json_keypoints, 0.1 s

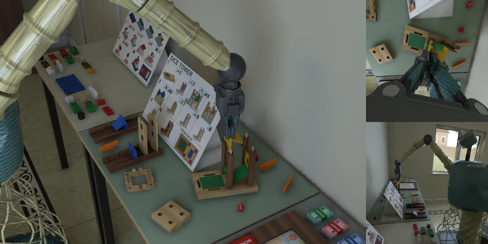R 808 -348 243, 1 1 -100, 97 -23 1, 4. Base. Camera 216 -1400 1140, 31 75 -58, 92 -39 -2
{"arm": {"points": [806.6, -349.1, 363.0, 796.1, -345.2, 242.9, 819.8, -350.8, 243.1]}, "base": [0.0, 0.0, 0.000]}

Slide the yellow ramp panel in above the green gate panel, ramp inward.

{"arm": {"points": [806.5, -348.4, 358.6, 798.2, -345.1, 238.5, 817.7, -349.6, 238.7]}}
